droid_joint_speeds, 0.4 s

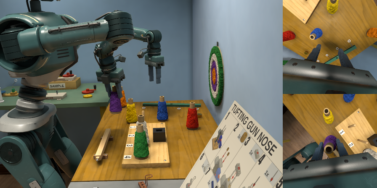R joints 98 0 -107 115 -103 62 54, 284 110 167, 11 25 -96, 91 -43 -1, 40. L joints 95 59 -102 102 -89 82 -108, 456 299 185, -1 -1 -100, -50 87 0, 58. Torso joints 430. Base. Camera 469 -1127 494, -6 97 -26, 100 5 -5

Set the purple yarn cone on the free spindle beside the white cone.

[0.21, 0.38, 0.05, 0.04, 0.15, 0.23, 0.71, 0.68, 0.01, 0.00, 0.00, 0.00, 0.01, 0.01, 0.00, 0.48, -0.004, 0.000, 0.000, 0.000]
